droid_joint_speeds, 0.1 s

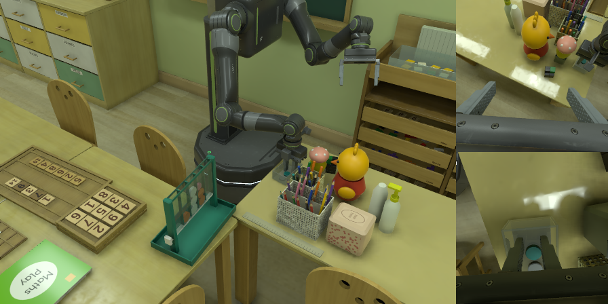R joints 16 25 88 -155 104 -81, 487 -372 536, 0 0 -100, 100 -10 0, 25. L joints 57 -20 81 14 -104 145, 611 -123 842, 29 -51 -81, -92 -37 -10, 110. Torso joints 494. Camera 1056 -1509 1580, -48 63 -60, 81 59 -2

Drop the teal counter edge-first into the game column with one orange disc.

[0.00, 0.04, -0.02, 0.04, -0.02, -0.01, 0.75, 0.00, 0.00, 0.00, 0.00, 0.00, 0.00, 0.00, 0.000]
